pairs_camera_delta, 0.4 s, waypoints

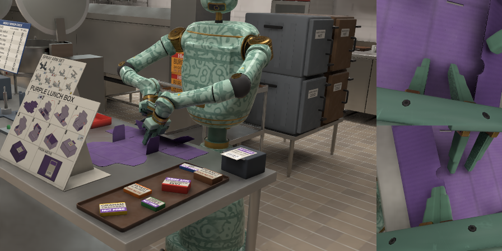R -157 17 1913, 9 92 -38, -60 -25 -76, 0. L -167 65 1838, -40 74 55, 68 -16 71, 31. Base. Camera 1498, 4 -96 -28

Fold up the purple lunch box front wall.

R: position x=+4 y=-8 z=+2 rotation rx=+0.5 ry=+0.5 rz=+0.2 | L: position x=+0 y=+6 z=+3 rotation rx=-0.1 ry=+0.2 rz=-0.3 grip=+1 | base forward=+0 left=+0 turn_left=+0.0
